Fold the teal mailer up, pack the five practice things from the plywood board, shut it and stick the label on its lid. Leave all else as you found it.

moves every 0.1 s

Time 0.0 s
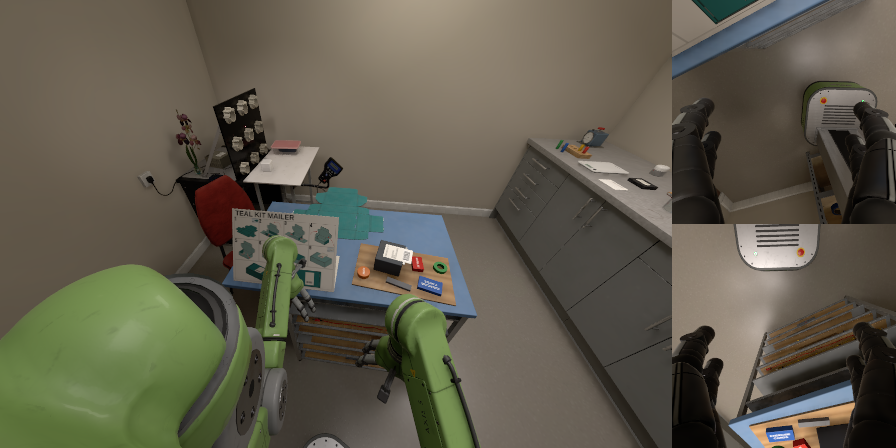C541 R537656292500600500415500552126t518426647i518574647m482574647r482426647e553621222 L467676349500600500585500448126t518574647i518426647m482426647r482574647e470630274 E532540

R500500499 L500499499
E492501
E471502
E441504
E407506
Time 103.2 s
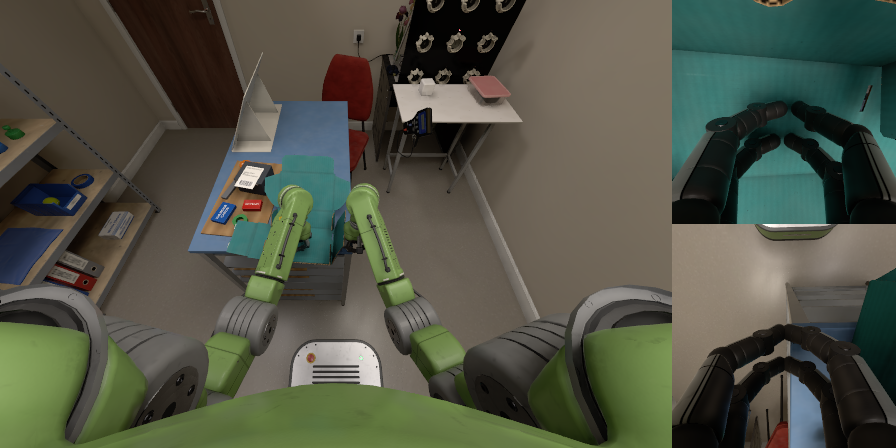C557 R522680339500600500400500499000t519496645i518505646m482505646r482495646e547635268 L469683341486599500401486500002t518514647i518495645m482489644r482508646e462625266 E500557

Rt500508495i500485492m500483491r500516491 Lt500497500i500498502m500491502
Rt500501499i500495498m500494497r500506497 Li500499502r500500501
Rt500499499i500499499m500497498r500502498 Lt500497500m500492503r500499501
Rm500497498 Lt500496500i500499502r500503501
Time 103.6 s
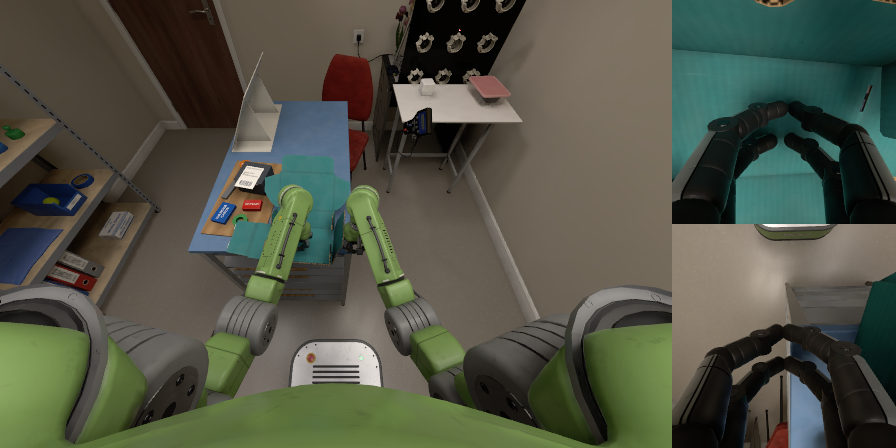C557 R522681339500600500400500499000t519493646i518506646m482506647r482494646e547635268 L469682341486599500401486500000t518511647i518496645m482486644r482508646e461625266 E500557

Ri500499499m500497498
Rm500497498r500503498 Lt501495500i500499501r500502500
Lt501496498i500503499m500500501r500494498
Lt500483491i500521488m500518492r500475487
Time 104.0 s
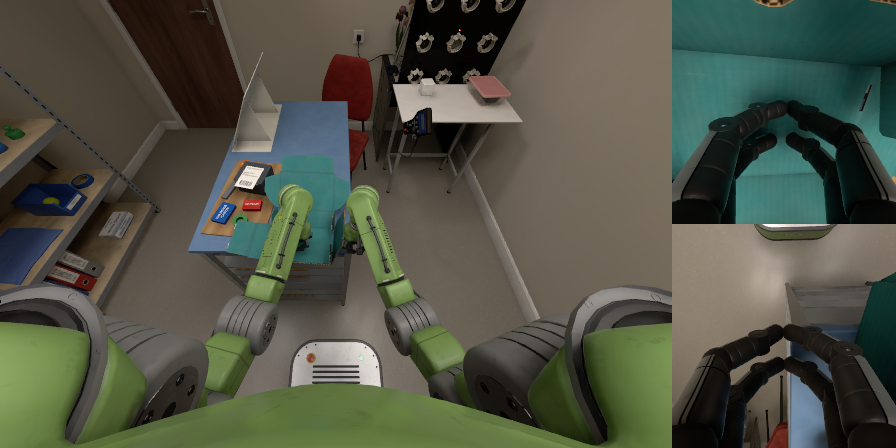C557 R522681339500600500400500499000t519493645i518507646m482506646r482493646e547635268 L469682341486599500401486500000t518508647i518496646m482486644r482509646e461625266 E500557

R500500500500500500500t500498501i500501501m500502501r500498501 L500500500500500500500t500472482i500536474m500534480r500461473
Rt500499501i500500501 Lt500468478i500541466m500538474r500462469
Ri500500501r500499501 Li500540467m500536475r500465471
Rt500501500m500499500r500501500 Lm500536476r500466472
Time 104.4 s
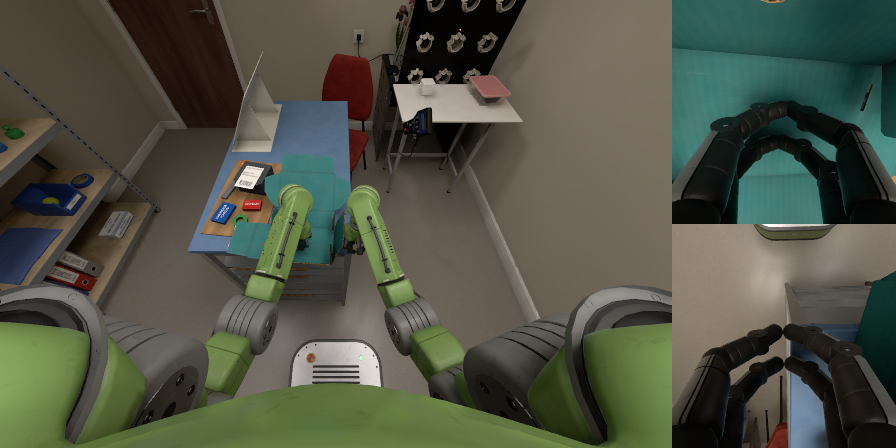C557 R522681339499600500400499499000t519492646i518507647m482508647r482492646e547635267 L469682341486599500401486500000t518507646i518498644m482490643r482500643e462625266 E500557

R500499498t500502500i500499500r500502500
Rt500502500i500498500
Rt500501500i500500499m500501500r500499500 L499501497t500502501i500497502m500493504r500507504
R500500499500500499500t500509495i500485492m500485492r500514492 L498503496t500499501m500496504r500506504
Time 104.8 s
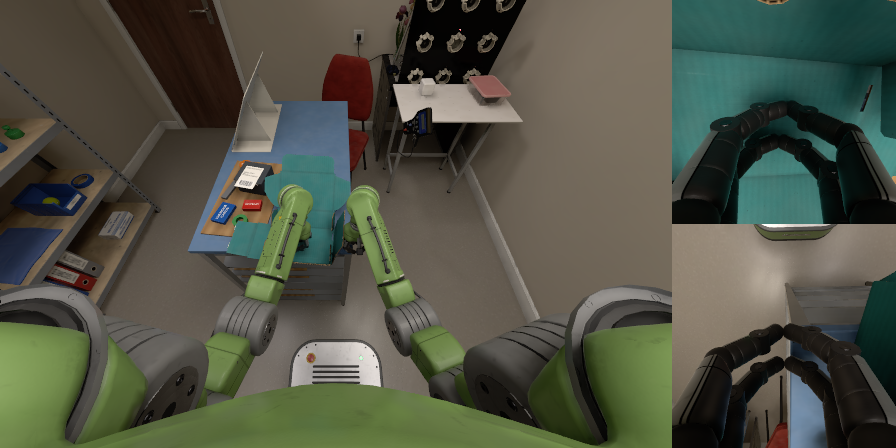C557 R522681339500600500400500499000t519493646i518507647m482507647r482492646e547635267 L469682341486599500401486500000t518508647i518497645m482489644r482502644e462625265 E500557

Rt500521487i500468479m500469479r500531480 Li500497502
Rt500527482i500461470m500461470r500538471 L499504497m500499502
Rt500520488i500469480m500470480r500529481 Lm500500502
Rt500513492i500479487m500479487r500520488 Lt500497499i500499501m500501501
